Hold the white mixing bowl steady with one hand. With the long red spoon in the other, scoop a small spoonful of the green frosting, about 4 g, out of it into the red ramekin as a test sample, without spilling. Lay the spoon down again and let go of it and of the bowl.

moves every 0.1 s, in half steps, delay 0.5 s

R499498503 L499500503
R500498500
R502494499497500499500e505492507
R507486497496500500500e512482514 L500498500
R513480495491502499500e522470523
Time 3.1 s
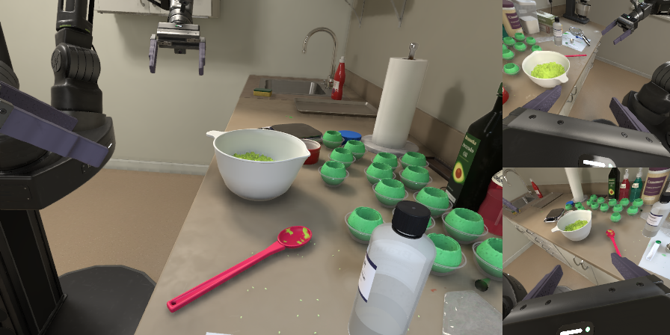C525 R452536341558561554566504425110e343480350 L456529451510559420401499487110e371463523

R519478494488502498500e532462530
R526478494488500498500e546456533
R535482497488498498500e562456536
R547490498489496500500e575458532
R556504501492496501500e588464525
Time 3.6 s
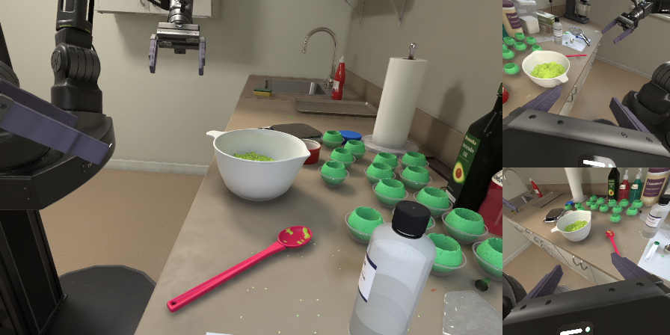C525 R453534340558563552566502425110e346476353 L456529451510559420401499487110e371463523

R563520501496496500500e595474518
R565536500499496498500e599488506
R566552499503496497500e602502491
R563564496509496494500
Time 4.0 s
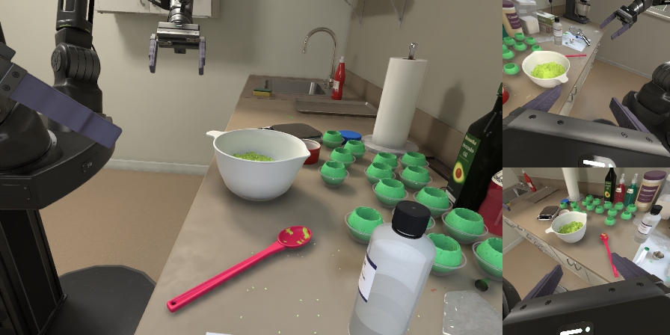C525 R460530339558566547566494426110e359466361 L456529451510559420401499487110e371463523

R559572491512500493500
R552572490514502492500e574538459
R542570487516504491500e558544451
R534566482517508489500e543546452
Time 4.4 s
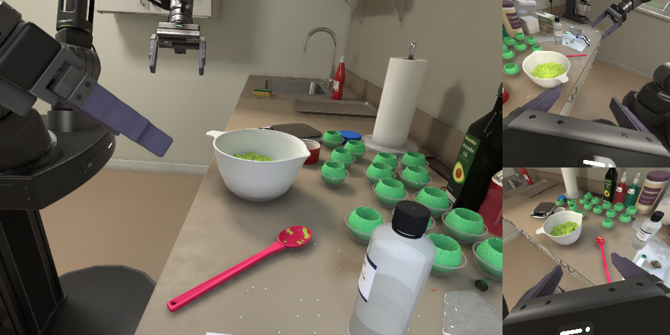C525 R476538339556567548570493429110e381463362 L457529451510559420401499487110e371463523

R526556483514510488500e530542458
R517544484512508491500e520536464
R512530487508508493500e513528473
R507518491506506493500e506520483
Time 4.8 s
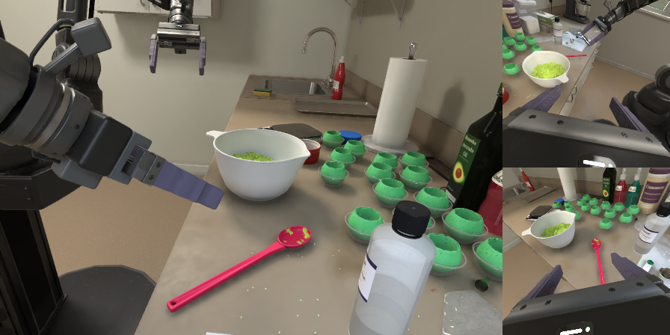C525 R487552337559560554570497428110e398471353 L457529451510559420401499487110e371463523

R501508497
hold
hold
hold
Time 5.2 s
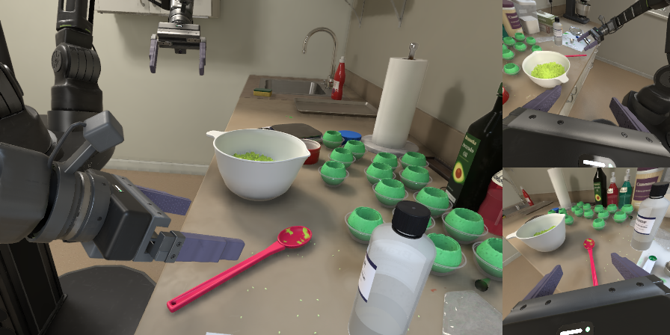C525 R493564333566549557565500424110e404480345 L457529451509559420401499487110e371462523

hold
hold
R496496501
hold
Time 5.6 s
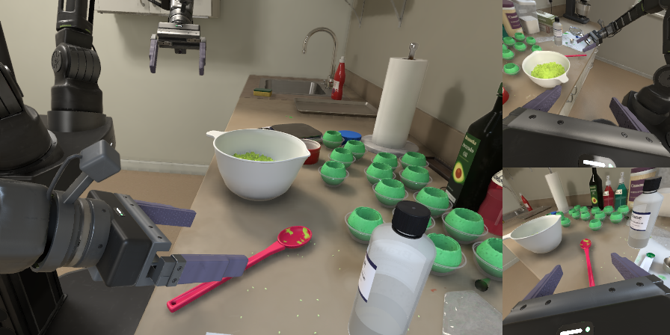C525 R493566332568547556564500423110e404481344 L457529451509559420401499487110e371463523

R497496503
hold
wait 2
R499504503500500500460 L503504490502500499460
R501512504500500500460 L510508477504500499460
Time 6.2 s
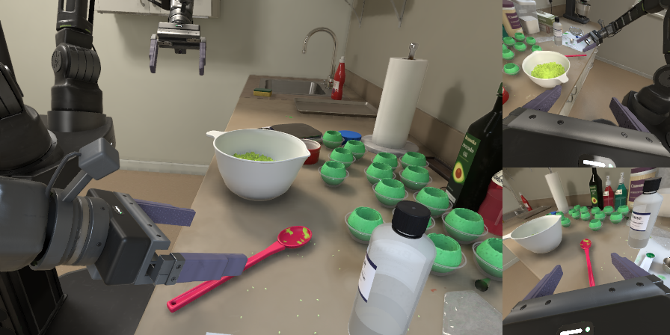C525 R493566332568547556564500423110e404481344 L457529451509559420401499487110e371463523

R504524505500500500460 L523516454509498494460
R507532506 L535524436512498493500
R508540510500502500460 L540528423514498492460
R508544510500502500460 L543528418514496492460
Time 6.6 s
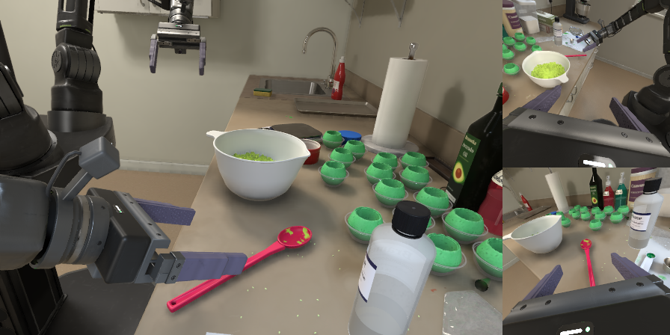C525 R493566333568547556564500423110e404481344 L457529451510560420401499487110e372462523

R506540509500500500460 L543528418514496492460
R505532507500500500461 L543528418514496492500
R503524507 L542528416514496492500
R500516506 L543528418514496492500
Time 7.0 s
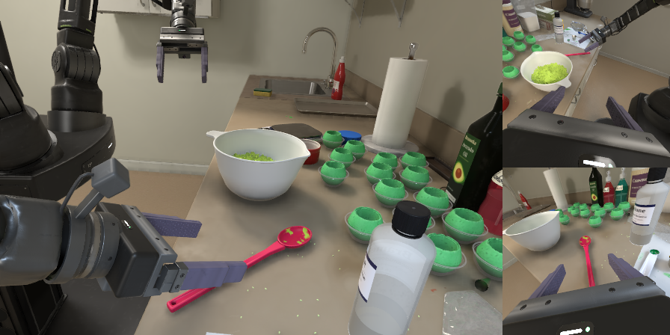C525 R495573334568547556564500423088e407484342 L464534437512566426401504487085e381460515

R500510504 L540526423513498490500
R499504503500500500460 L537524431512498491500
R499500503500500500460 L527516450509498494500
L516508470505498496500
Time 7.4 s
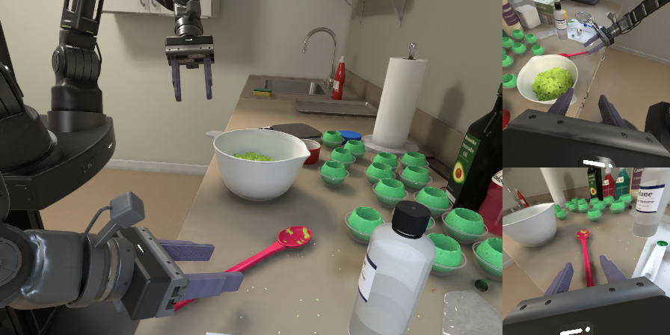C525 R497581335568547556563500423052e410488340 L474541419517573434402510486049e393460501

L506502489503498497500
hold
hold
hold
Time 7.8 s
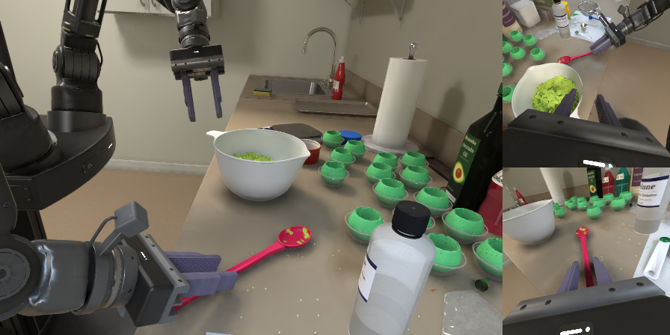C525 R497583335568547556563501422022e410489340 L482547404521578442402516486045e401463486

hold
hold
L495496504
hold
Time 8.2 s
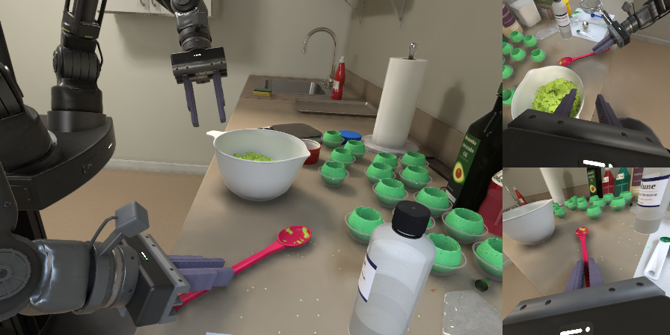C525 R497583336568547556563501423013e410489340 L483547402523579443403517485045e401463484

hold
hold
hold
hold
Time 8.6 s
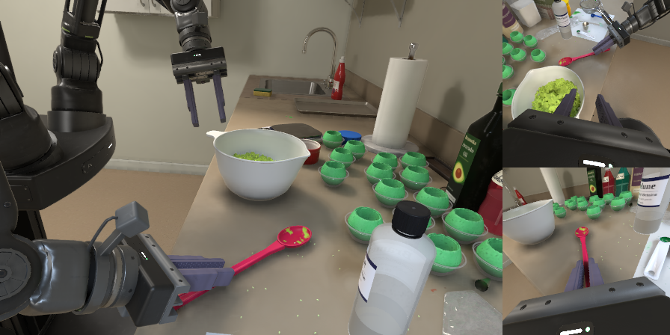C525 R497583336568547556563501423013e410489340 L483547402523579443403517485045e401463484

R497484499498498501500 L500506500
R499468496496496501500 L502516499
R500444494493496505500 L506530498
R501424491491494510500 L507542495
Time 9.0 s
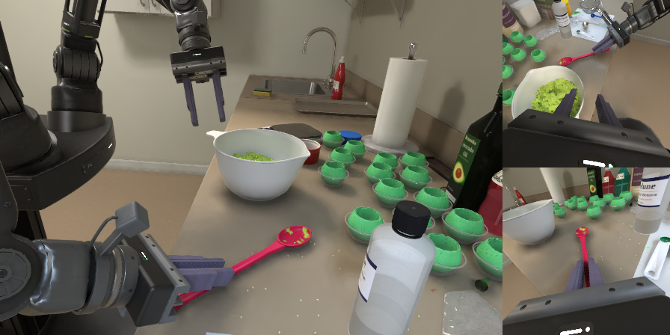C525 R497583336568547556563501423013e410489340 L483547402523579443403517485045e401463484

R502408488489492511500 L509546494
R504402488489492511500 L507546497
R504400490489492511500 L506542500
R503402492489490511500 L504536500
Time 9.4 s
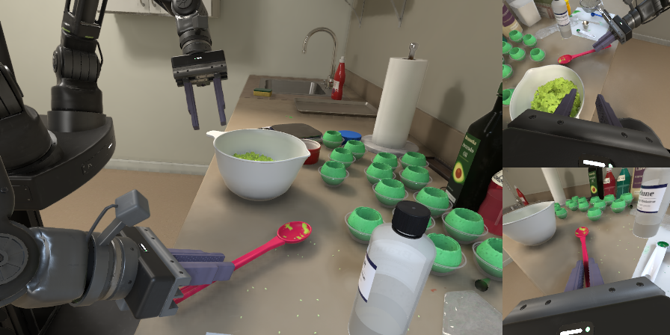C525 R497577335566550556565500424013e409485342 L484551401522579443403517486045e403464483

R502410499487488510500 L503524501
R499422509486488508500 L501514502499500498460e505504491
R494440528482484503500 L498504501499500498460
R487456542477480501500 L498500501500500500460
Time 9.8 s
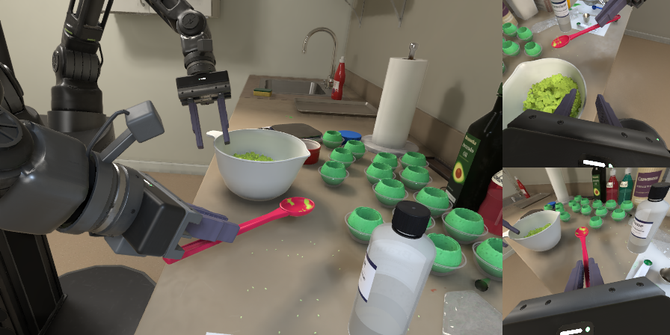C525 R498554331557561555570499428013e405477348 L486562400522579443403517485045e408467481

R485466553475478497500 L499498503
R485470560475478497500
R484472562473478498500 L496498501500500500462
R483470565473478498500
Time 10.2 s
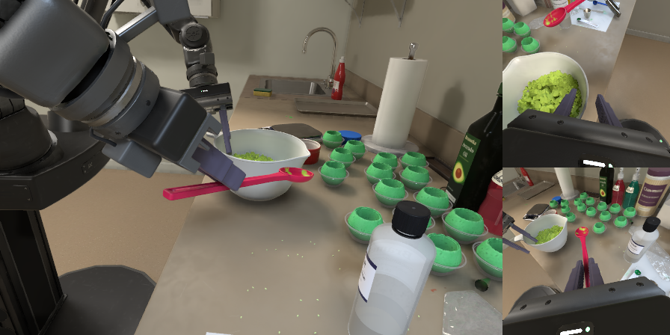C525 R498540333549570553576495435013e403473353 L487565400523579443403518486045e410468479

R482470568473478498500
R483472569473478498500
R484474567476478499500
R486476562480480499500
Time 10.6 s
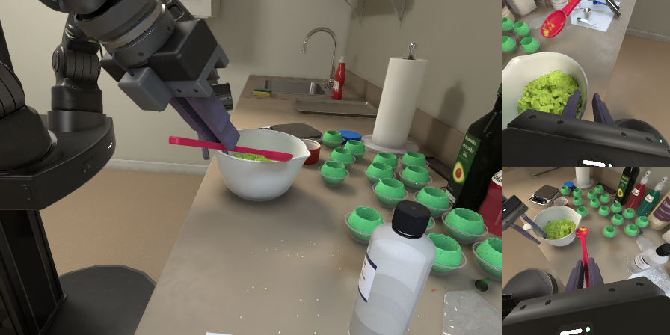C525 R495533346542579545585483451013e396467360 L487565400523579443403517486020e410468479

R488482546487486499500
R492488529491492499500
R494492513
R498496505
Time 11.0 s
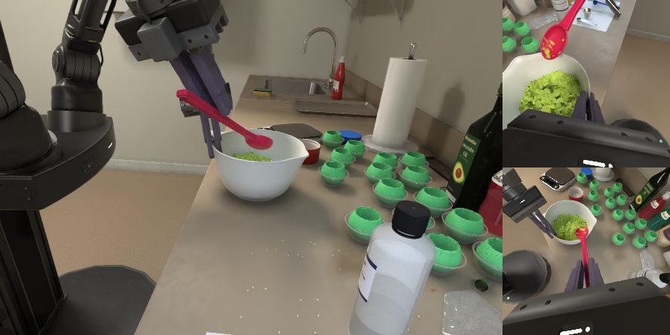C525 R492527360537586535592473471013e387463364 L487565400523579443403518486005e410468479

hold
hold
hold
hold
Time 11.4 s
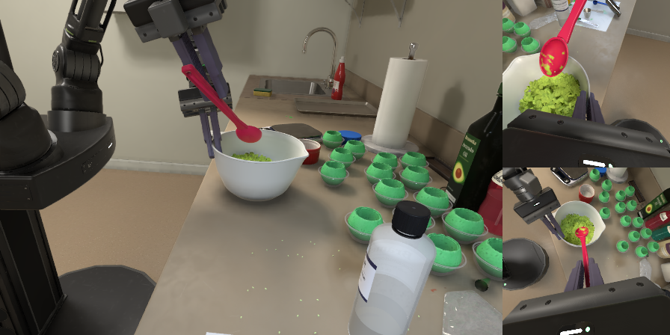C525 R490525367535589531593471479013e385462366 L487565400523579443403518485005e410468479

R498504505497498499500
R501512508494498500500
R504524516491498499500
R506536521489496500500
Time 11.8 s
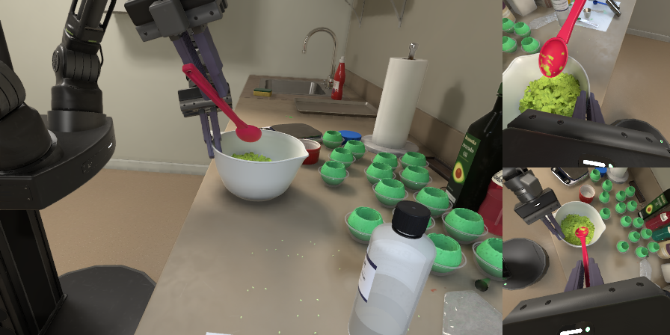C525 R491525367535589531593471479013e385462366 L487565400523579443403518485005e410468479

R508540525487496501500 L499498503498500501500
R510540526487496501500
R507536523489496500500
R506532521494498500500
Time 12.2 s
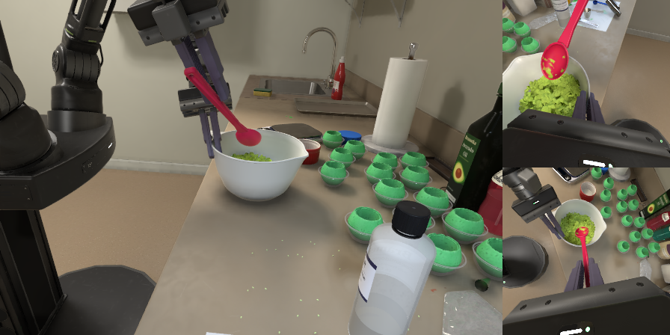C525 R491528368534590528594470482013e385462366 L487565400523579443403518485005e410468479

R506526519
R505522517498500501500
R504518516500500500500
R504516516503500497500
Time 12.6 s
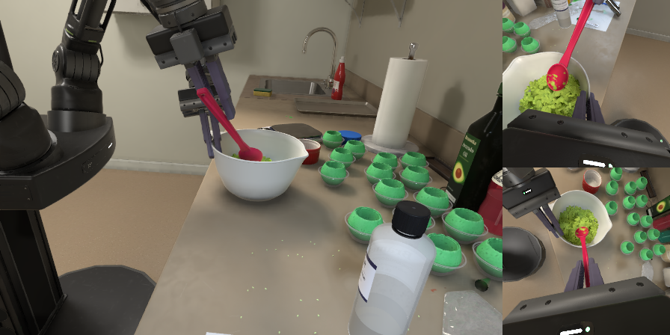C525 R494538373533592521594469487013e388462366 L487565400523579443403518486005e410468479

R504514516505500496500
R506514515507500497500
R505514517507500497500
R504512516509500496500
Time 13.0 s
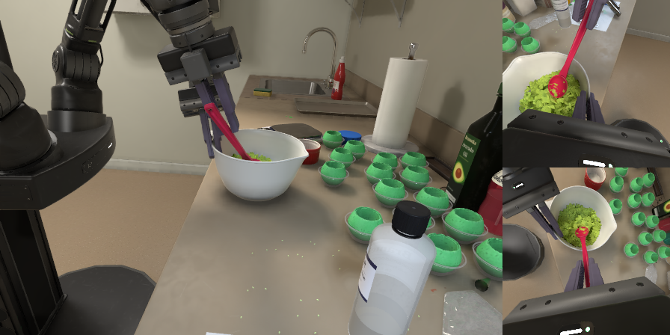C525 R495543377533592520594469488013e390462366 L487565400523579443403518486005e410468479

R503512514511500496500
R503512512511502496500
R500512511511502496500
R499510509514502497500
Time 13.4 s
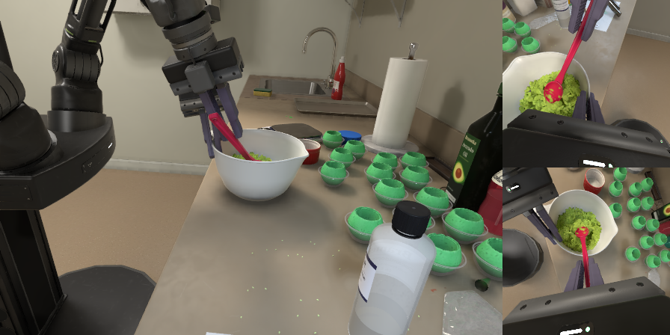C525 R497547380535590525593467486014e391463366 L487565400523579443403518485005e410468479

R501506508514502497500
R500502506512500497500
R500496504511502496500
R498490501511502496500
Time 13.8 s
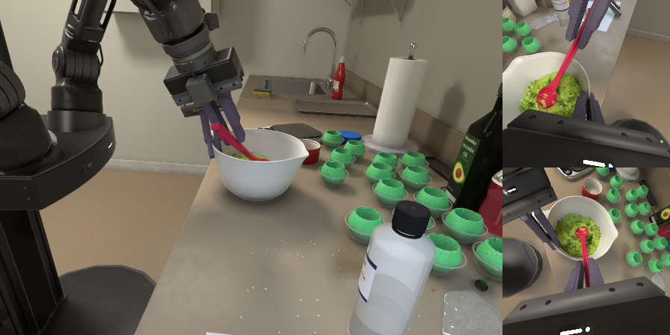C525 R498549382538587532592466482014e391463365 L487565400523579443403518485005e410468479

R497482499512502497500
R497476499512502497500
R497466499509500496500
R497456499505500496500
